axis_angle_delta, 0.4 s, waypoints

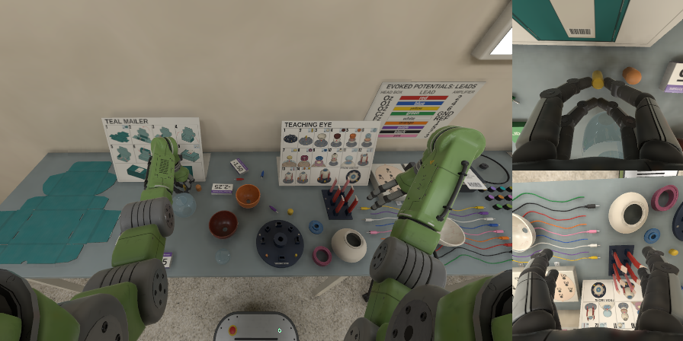R 451 -451 220, 0 0 -100, 0 100 0, 126, tips 18 -74 147, 18 74 147, -18 74 147, -18 -74 147. L 626 324 39, 1 0 -100, 0 -100 0, 13, tips 18 14 146, 18 -15 146, -18 -5 147, -18 6 147. Base. Head 0 50. Camera 112 0 785, 64 0 -77, 0 -100 0

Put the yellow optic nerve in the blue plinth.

right position: 0.0 0.0 0.0
left position: 0.1 -1.4 4.6; gripper: 0.0; thumb: 0.0 -0.8 -0.3; index: 0.0 1.1 -0.5; middle: 0.0 1.4 -0.7; ring: 0.0 -1.4 -0.6
head: -0.1 0.0
